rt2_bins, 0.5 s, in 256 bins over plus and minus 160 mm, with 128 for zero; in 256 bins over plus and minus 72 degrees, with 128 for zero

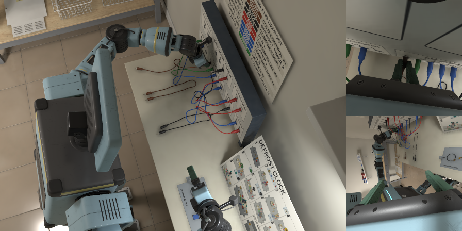R 406 -232 388, 2 84 -55, 23 -54 -81, 110. L 665 369 124, 47 -1 -88, 1 -100 1, 12. Base. Camera 257 -527 1623, 10 41 -91, 96 -29 -2

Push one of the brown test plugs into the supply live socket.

0 128 128 128 128 128 128 0 127 128 129 128 128 128 202 128 128 128
